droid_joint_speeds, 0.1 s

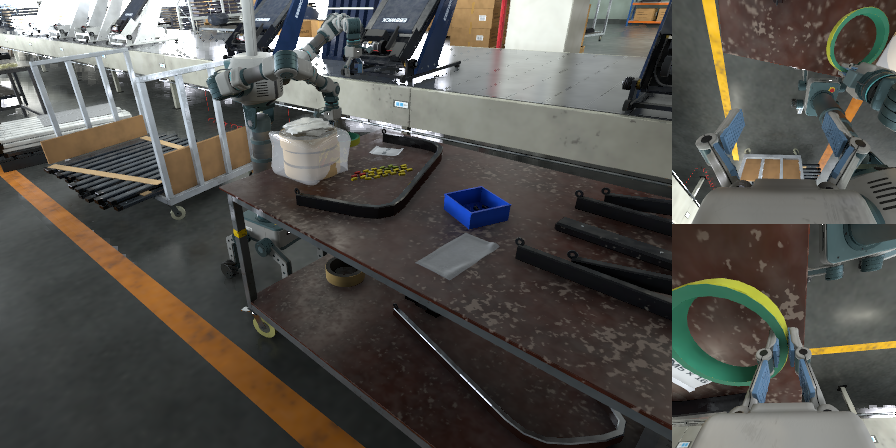R joints 114 -11 -117 95 -71 60 17, 355 144 868, 1 0 -100, -98 18 -1, 10. L joints -5 121 30 121 125 -89 41, 350 334 1116, 0 0 -100, 0 -100 0, 96. Torso joints 315. Base. Camera 1643 -1455 1522, -55 68 -49, 79 61 -5

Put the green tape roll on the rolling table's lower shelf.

[0.09, -0.06, 0.08, 0.21, -0.02, -0.04, 0.26, 1.00, -0.01, 0.01, 0.00, -0.01, 0.00, 0.01, 0.00, 0.00, 0.000, 0.000, 0.000, 0.00]
